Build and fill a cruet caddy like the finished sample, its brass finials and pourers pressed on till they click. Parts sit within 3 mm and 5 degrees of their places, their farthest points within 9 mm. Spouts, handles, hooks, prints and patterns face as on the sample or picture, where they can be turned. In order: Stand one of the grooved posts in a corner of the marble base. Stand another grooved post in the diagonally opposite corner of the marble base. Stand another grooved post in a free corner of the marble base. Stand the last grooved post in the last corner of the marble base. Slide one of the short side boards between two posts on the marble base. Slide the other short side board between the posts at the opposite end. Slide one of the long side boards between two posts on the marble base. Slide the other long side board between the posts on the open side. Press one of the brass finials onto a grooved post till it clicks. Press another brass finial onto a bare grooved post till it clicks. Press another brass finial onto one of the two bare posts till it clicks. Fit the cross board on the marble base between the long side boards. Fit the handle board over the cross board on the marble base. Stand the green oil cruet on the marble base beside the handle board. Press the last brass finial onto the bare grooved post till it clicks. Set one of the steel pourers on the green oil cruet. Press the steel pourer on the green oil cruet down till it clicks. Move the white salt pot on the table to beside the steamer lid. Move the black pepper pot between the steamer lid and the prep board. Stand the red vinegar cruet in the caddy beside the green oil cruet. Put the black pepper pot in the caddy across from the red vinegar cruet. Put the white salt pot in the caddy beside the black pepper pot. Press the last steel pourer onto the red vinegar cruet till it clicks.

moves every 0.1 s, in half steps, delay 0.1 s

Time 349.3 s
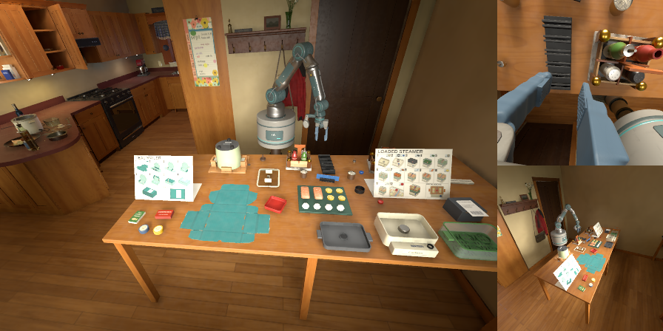C533 R616687612500600500407500537047e586539648

hold
hold
R515504500500508500500
R536512499500516500497
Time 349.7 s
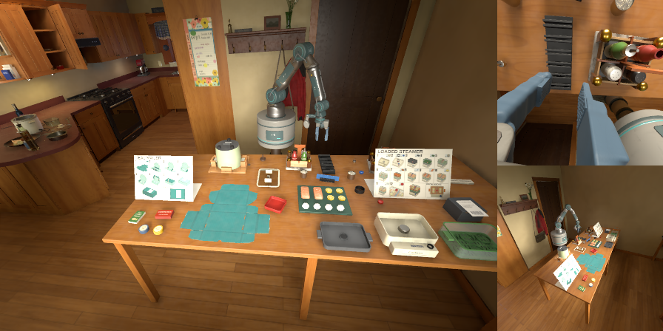C533 R617687612500600500407500537047e587540648

R561522496500526500500
R579528495500534500496
R597534492499540498500
R607536491499546498500
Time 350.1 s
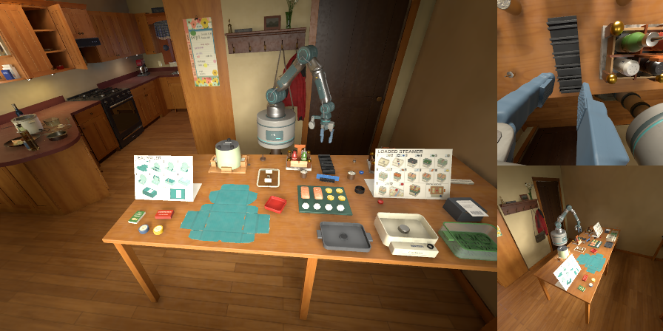C533 R628692611499600500415499552043e594545646

R612538491499548498500
R611540491499548498497
R612540491500548497500
R610540491500550497497
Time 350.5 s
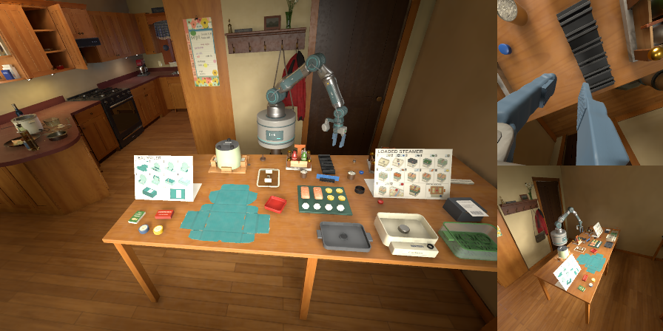C533 R652700608499600500437499578040e609558644

R608540490499554497500
R602540492499556497500
R594538492499548497500
R581538493499536498500
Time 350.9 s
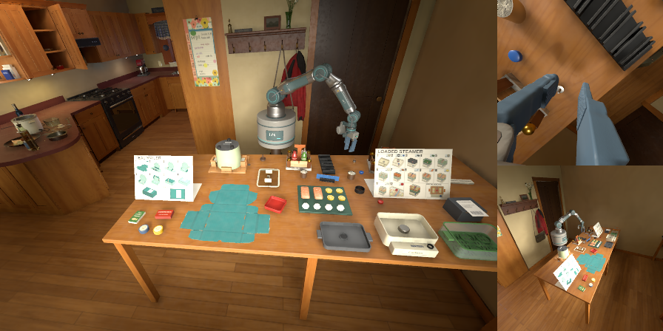C533 R677711606499600501476499597037e624579643

R562542495498520498500
R539546496
R518538498
R504524500
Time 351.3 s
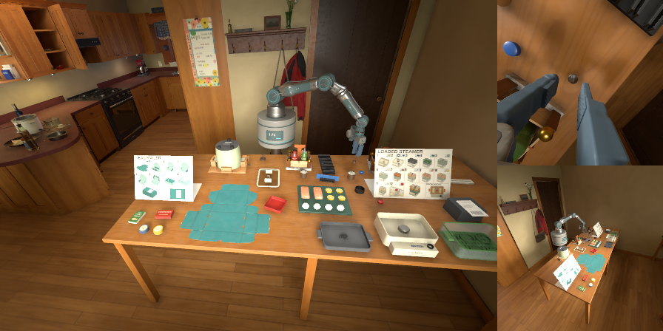C533 R689720605499600500488500599037e629593643

R500510502
R498502502
hold
hold
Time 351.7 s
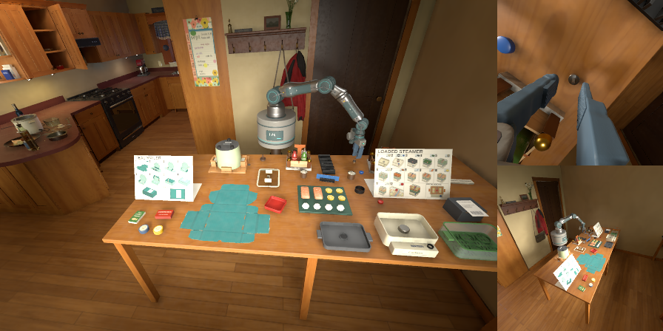C533 R689723605500600500488500599037e629594643

hold
R496514502500502498500
R494532501
R492544501
R498542502498500500493
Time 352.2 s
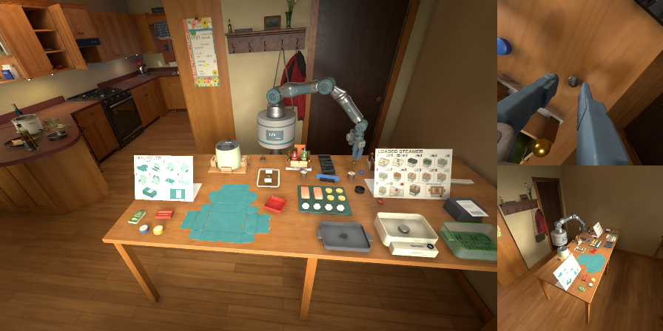C533 R689728605500600500489500599037e630598642

R500536500
R500522498
R498508498
hold
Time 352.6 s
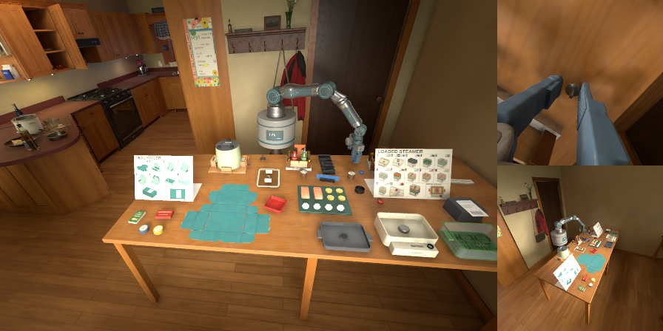C533 R689734604500600500489500599030e631603641

hold
R498498502500500500470
hold
hold
